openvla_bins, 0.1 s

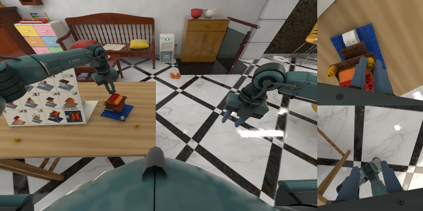R 299 67 438, 0 70 72, 91 30 -30, 39. L -270 -83 609, 0 69 72, 74 -49 46, 15. Base. Head -1 46. Camera 507, 0 -69 -72

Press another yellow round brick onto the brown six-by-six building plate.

128 128 128 128 128 128 89 128 128 129 128 128 128 0 128 128 128 128 128
